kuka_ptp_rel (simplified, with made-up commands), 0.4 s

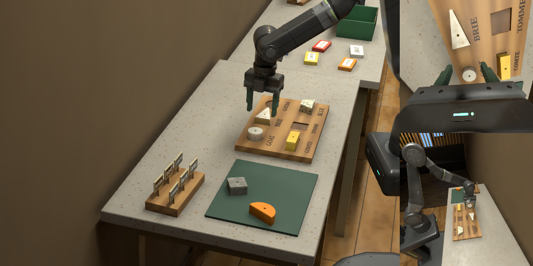R joints 0 33 92 0 55 -62, 521 -67 95, 0 0 -100, -89 46 0, 69. Torso joints 449. Base. Camera 757 1748 991, -2 -88 -48, -100 1 3

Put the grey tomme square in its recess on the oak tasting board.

PTP_REL {A1 -10.03, A2 2.56, A3 -3.62, A4 -0.12, A5 1.01, A6 26.20}
